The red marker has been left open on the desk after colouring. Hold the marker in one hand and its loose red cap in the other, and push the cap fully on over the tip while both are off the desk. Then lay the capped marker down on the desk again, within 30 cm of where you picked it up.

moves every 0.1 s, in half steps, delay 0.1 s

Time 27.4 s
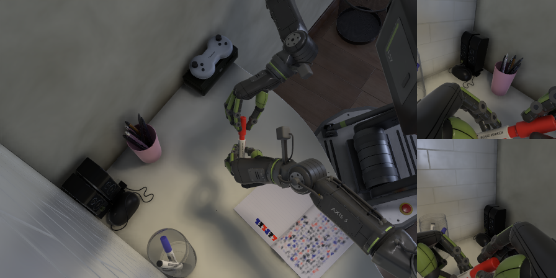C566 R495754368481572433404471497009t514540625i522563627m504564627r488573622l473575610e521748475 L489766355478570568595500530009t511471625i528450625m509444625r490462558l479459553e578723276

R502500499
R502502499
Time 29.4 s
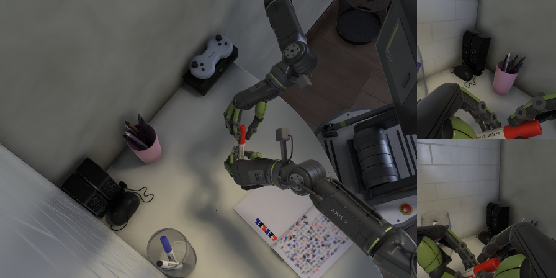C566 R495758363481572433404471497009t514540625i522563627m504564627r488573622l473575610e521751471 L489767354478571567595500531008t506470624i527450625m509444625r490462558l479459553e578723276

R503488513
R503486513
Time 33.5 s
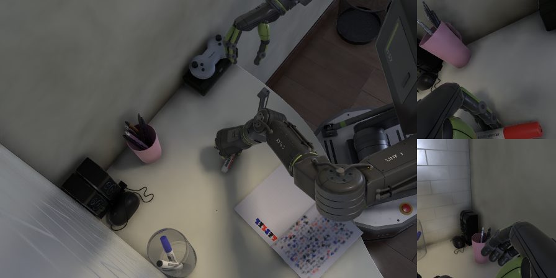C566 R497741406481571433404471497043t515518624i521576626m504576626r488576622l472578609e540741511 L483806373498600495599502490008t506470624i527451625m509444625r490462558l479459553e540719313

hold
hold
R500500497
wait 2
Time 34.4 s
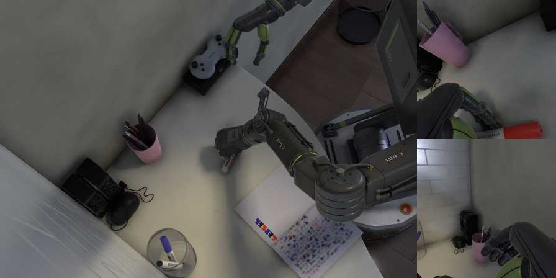C566 R497741406481571433404471497043t515518624i521576626m504576626r488576622l472578609e540741511 L483806373498600495599501490009t506471624i527451625m509444625r490462558l479459553e540719313

Lt500503500i502494501m500496500
Lt503507499i501484499m500490499r500500502l500500502
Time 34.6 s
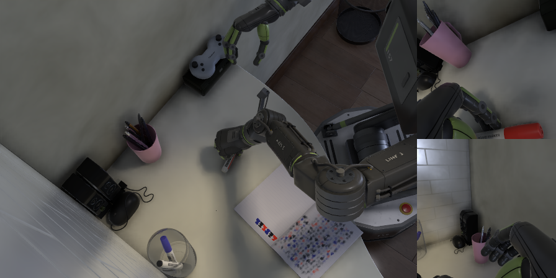C566 R497741406481571433404471497043t515518624i521576626m504576626r488576622l472578609e540741511 L483806373498600495599501490012t505473624i528450625m509442625r490462558l479459553e540719313

Lt507511500i499481501m499485500r500499505l500501504
Lt507504500i496481499m498489500r500499504
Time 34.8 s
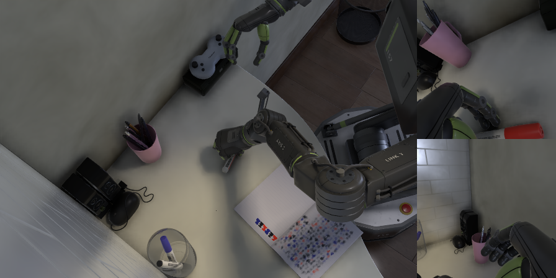C566 R497741406481571433404471496043t515518624i521576626m504576626r488576622l472578609e540741511 L483806373498600495599501490024t507477624i529440625m509436625r490462560l478459554e540719313

L502496499t505499501i497492500l500501504
L503488500t503497500i497498500m498500500r500500502
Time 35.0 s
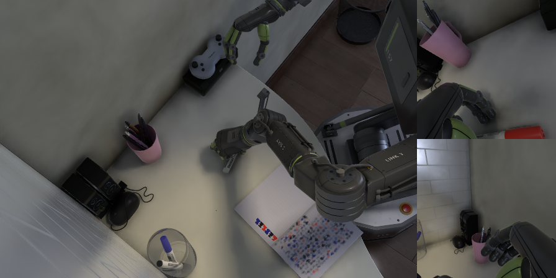C566 R497741406481571433404471496043t515518624i521576626m504576626r488576622l472578609e540741511 L483806373498600495599501490038t512481624i526428625m508428625r490461563l478460557e540719313

L501478502t502498500r500500502e503484503
L501456502i499501500r500499501l501500501e508468501
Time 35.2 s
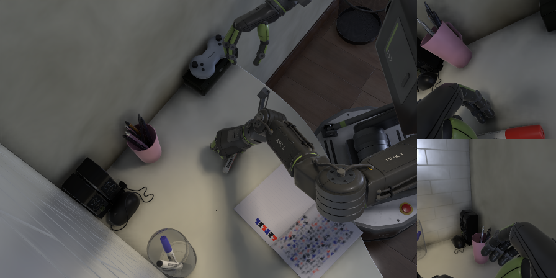C566 R497741406481571433404471496043t515518624i521576626m504576626r488576622l472578609e540741511 L483804373498600495599501490036t514479624i524428625m507428625r490461564l478461558e540719313

L503436500r500499501e515458496
L512424495e523454487
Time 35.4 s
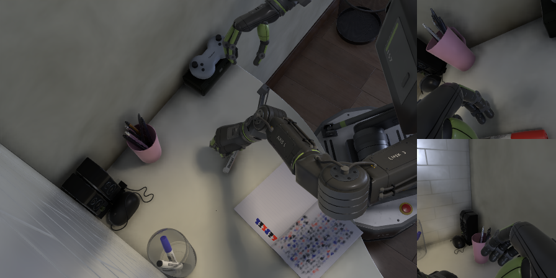C566 R497741406481571433404471497043t515518624i521576626m504576626r488576622l472578609e540741511 L483799373498600495599502490035t515478624i524428625m506429625r490461564l479461559e541716313

L524420488r500499501e532452479
L536420478e540452470
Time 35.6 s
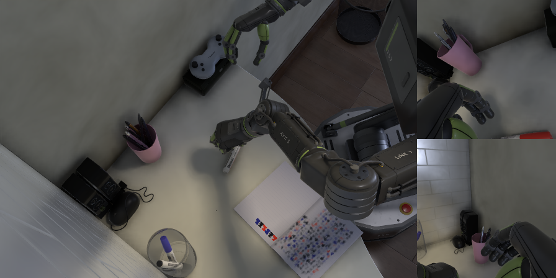C566 R497741406481571433404471496043t515518624i521576626m504576626r488576622l472578609e540741511 L484790373498600495599502490035t515478624i524429625m506429625r491461565l479461559e543711312

R503498497 L544422474e546454465
L541436477
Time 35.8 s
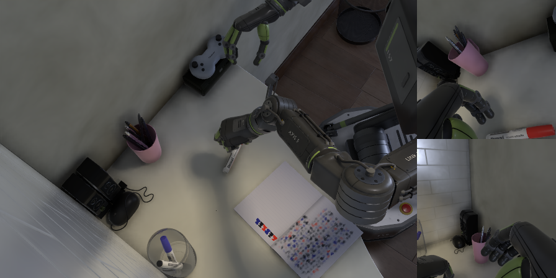C566 R497741406481571433404471497043t515518624i521576626m504576626r488576622l472578609e540741511 L488782370498600495599502490035t515478624i524429625m506429625r491460565l479461559e548705308

L530454483
L517474489
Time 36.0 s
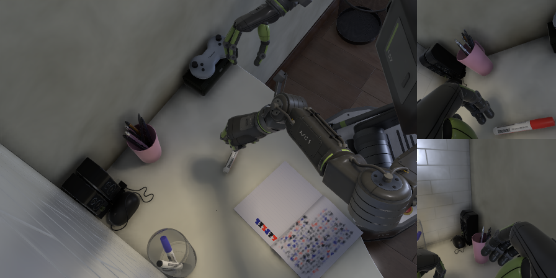C566 R497741406481571433404471496043t515518624i521576626m504576626r488576622l472578609e539741511 L492776368498600495599502490035t515478624i524429625m506429625r491460566l479461559e553701305

hold
hold
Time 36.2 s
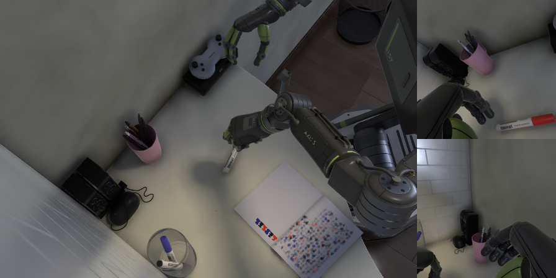C566 R497741406481571433404471497043t515518624i521576626m504576626r488576622l472578609e539741511 L494774367498600495599502490035t515478624i524429625m506429625r491460566l479461559e555700303

L501498502
hold
